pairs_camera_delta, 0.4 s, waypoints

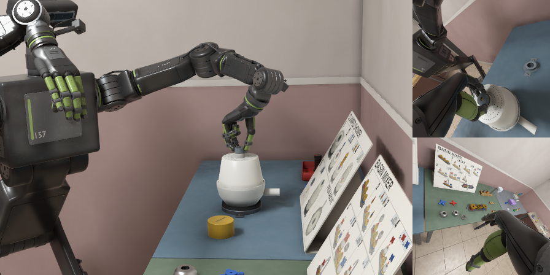R -291 -57 1282, 4 98 22, 63 15 -76, 96, tips 15 -12 123, 21 106 124, 4 106 125, -13 107 122, -28 104 102. L 98 27 1727, 3 98 21, 78 11 -62, 21, tips 13 -30 124, 24 -65 124, 5 -66 125, -10 -43 56, -22 -42 51. Base. Camera 586, -4 -98 -22

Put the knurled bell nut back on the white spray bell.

R: position x=+1 y=+0 z=+0 | L: position x=+1 y=+1 z=+0 rotation rx=+0.1 ry=-0.4 rz=-0.2 grip=+7 thumb thumb_x=+0 thumb_y=+3 thumb_z=+0 index index_x=+0 index_y=-3 index_z=+0 middle middle_x=+0 middle_y=-4 middle_z=+0 ring ring_x=+0 ring_y=+0 ring_z=+0 little little_x=+0 little_y=+0 little_z=+0 | base forward=+0 left=+0 turn_left=+0.0
